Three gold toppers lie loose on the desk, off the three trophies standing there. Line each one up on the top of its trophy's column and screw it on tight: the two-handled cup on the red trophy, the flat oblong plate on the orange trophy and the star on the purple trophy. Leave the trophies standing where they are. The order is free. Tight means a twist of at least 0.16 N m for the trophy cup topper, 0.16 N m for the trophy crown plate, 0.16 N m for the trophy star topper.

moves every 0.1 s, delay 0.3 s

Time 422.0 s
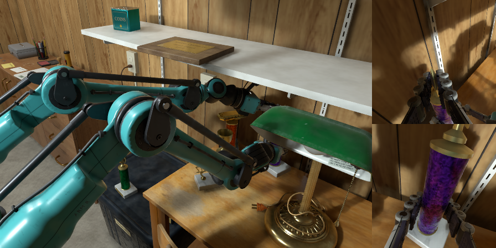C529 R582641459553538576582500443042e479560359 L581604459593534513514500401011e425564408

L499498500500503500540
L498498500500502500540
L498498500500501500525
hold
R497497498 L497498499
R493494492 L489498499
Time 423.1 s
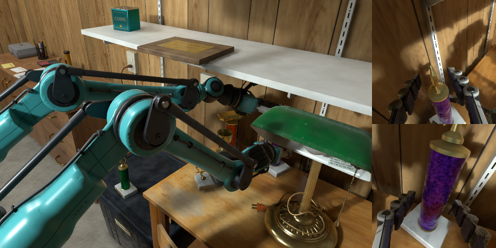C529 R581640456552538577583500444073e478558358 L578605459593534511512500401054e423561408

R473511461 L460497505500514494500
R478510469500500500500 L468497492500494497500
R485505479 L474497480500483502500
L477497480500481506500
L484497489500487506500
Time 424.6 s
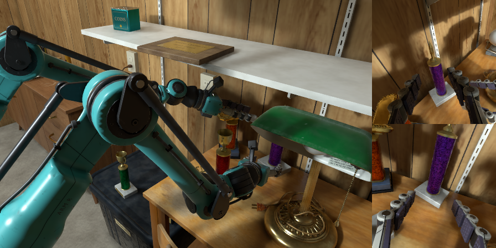C529 R566641434551537577583500445073e473547348 L551605455593534511512500401054e406541404

hold
hold
hold
hold
hold
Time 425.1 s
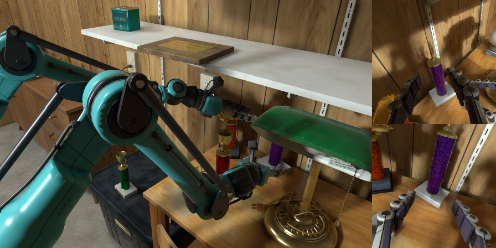C529 R566641434551537577583500445073e473547348 L551605455593534511512500401054e406541404

done
